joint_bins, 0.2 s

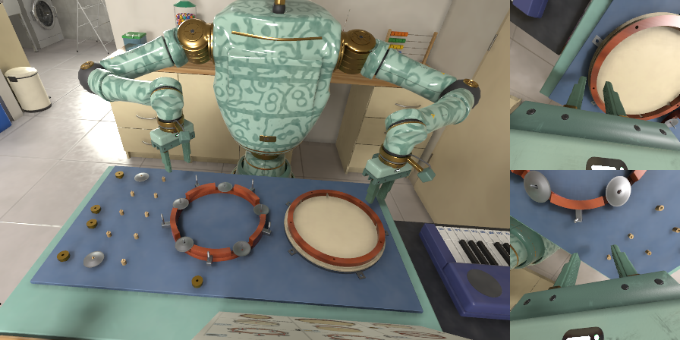R joints 57 67 -57 140 113 -118 55, 344 -265 98, 0 1 -100, 78 -62 0, 56. L joints 76 65 -73 120 113 -110 115, 430 295 97, 0 1 -100, 42 -91 0, 32. Torso joints 254. Base. Camera 991 -29 603, -78 -1 -62, -5 100 5

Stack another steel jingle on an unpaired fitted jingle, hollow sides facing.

105 172 145 123 116 171 69 130 128 128 128 128 128 128 128 74 128 128 128 128
